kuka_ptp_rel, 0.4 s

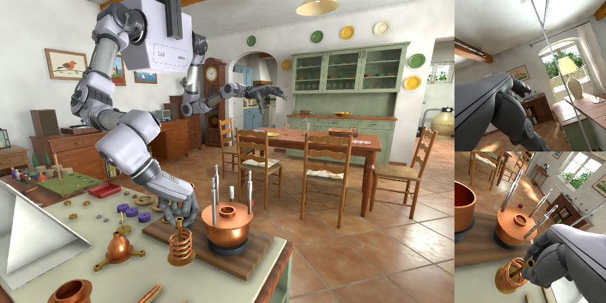R joints 11 31 74 63 -67 -64, 477 -422 172, 1 0 -100, 67 74 0, 11, tips 15 35 124, 22 61 125, 5 60 125, -12 42 56, -28 39 51. L joints -20 6 135 11 -35 12, 456 249 426, 66 -26 -71, -75 -13 -65, 96, tips 15 12 123, 26 -105 124, 5 -106 125, -16 -106 122, -40 -102 103. Torso joints 706. Base. Camera 836 -771 467, -51 83 -25, 85 52 -1

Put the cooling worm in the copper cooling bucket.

R: PTP_REL {A1 -3.93, A2 6.34, A3 17.78, A4 6.85, A5 -11.47, A6 2.80}
R: GRIP(0.0)
L: PTP_REL {A1 -0.03, A2 0.14, A3 0.01, A4 -0.05, A5 0.03, A6 0.15}
